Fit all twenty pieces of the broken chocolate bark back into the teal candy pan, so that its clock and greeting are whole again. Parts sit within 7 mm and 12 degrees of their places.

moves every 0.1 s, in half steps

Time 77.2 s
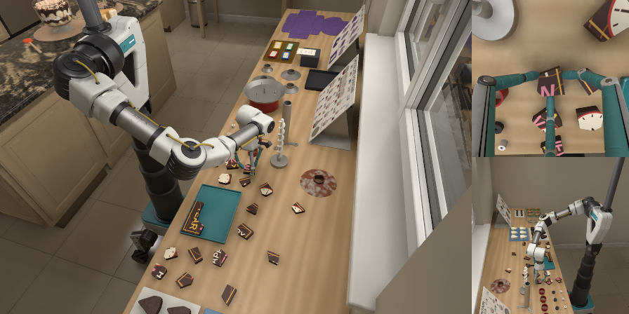C545 R504745473500600500424500435047t500471700i525515700m473516699e458649400

R498480502t500501500i499499500m500499500
R496464498t500505499i494496498m506497499
R487458477t500506498i492495497m508496498
R471464446498504500500t500507498i492494497
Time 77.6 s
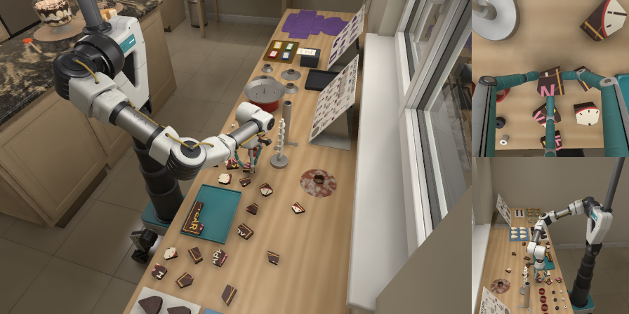C545 R503740472500600500424500435044t500472700i524514700m474515700e458647398

R449474407498506500500m508496498
R433480378500508500500
R424484360500508500500
R421488354500508502500
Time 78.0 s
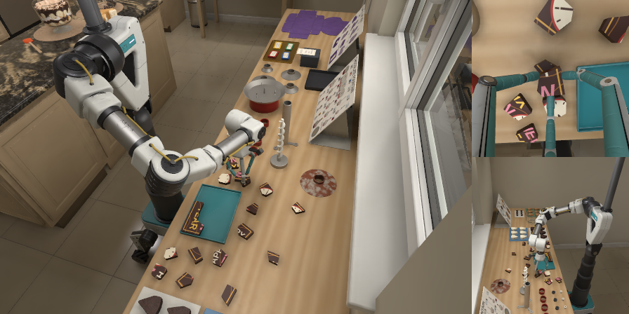C545 R494737453501600500421501438044t500473699i524514699m474515699e447644379

R422492356500508502500
R422496356500508502500
R422498356500508500500e378456405
R422500356498508500500
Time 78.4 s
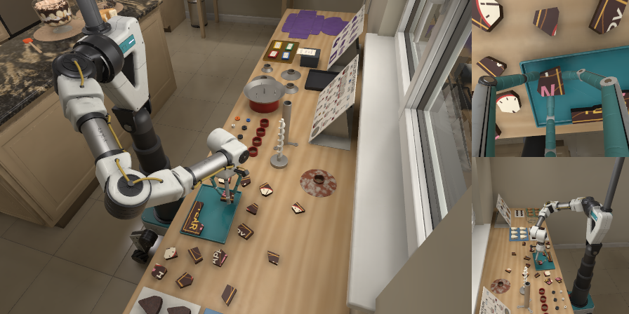C545 R480736427501600501418501442044t500473699i524514699m474515699e426638360

R422502356498508502500
R424504360498508502500
R435504380500506502500
R448502405500506502500
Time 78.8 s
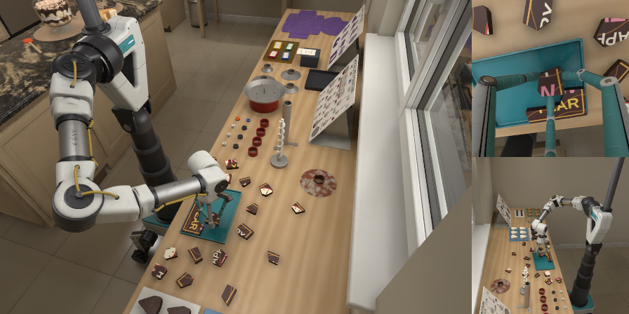C545 R467737403500600500416500446044t500473699i524514699m474515699e405630349

R469500444
R485500475498502500500
hold
R498498502i492495498m507495498
